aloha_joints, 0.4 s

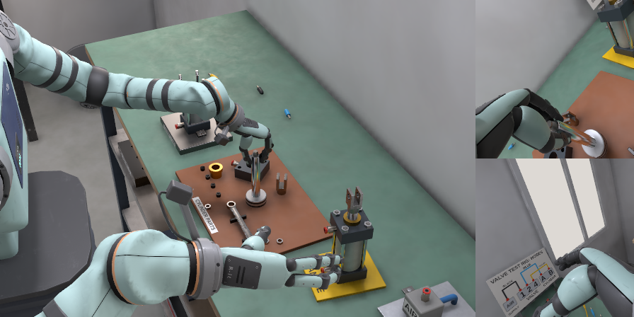R joints -26 77 43 129 70 -52 124, 412 -419 490, 72 57 -39, 63 -77 4, 81, tips 13 -10 103, 18 89 104, 3 90 105. L joints 32 31 -34 94 44 -90 73, 525 181 141, 0 0 -100, -100 -7 0, 16, tips 13 -22 105, 18 -51 106, 3 -52 105. Torso joints 426. Base. Camera 219 -938 1066, 18 76 -62, 97 -25 -3
[0.566, 0.537, -0.599, 1.642, 0.767, -1.570, 1.277, 0.20, 0.013, -0.022, 0.105, 0.018, -0.051, 0.106, 0.003, -0.052, 0.105, -0.451, 1.348, 0.744, 2.258, 1.218, -0.906, 2.163, 1.00, 0.013, -0.010, 0.103, 0.018, 0.089, 0.104, 0.003, 0.090, 0.105, 0.426, 0.000, 0.000, 0.000]

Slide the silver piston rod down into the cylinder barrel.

[0.566, 0.537, -0.599, 1.642, 0.767, -1.570, 1.277, 0.00, 0.014, -0.042, 0.099, 0.017, -0.040, 0.101, 0.003, -0.044, 0.103, -0.450, 1.348, 0.744, 2.258, 1.218, -0.905, 2.163, 1.00, 0.013, -0.010, 0.103, 0.018, 0.089, 0.104, 0.003, 0.090, 0.105, 0.426, 0.000, 0.000, 0.000]
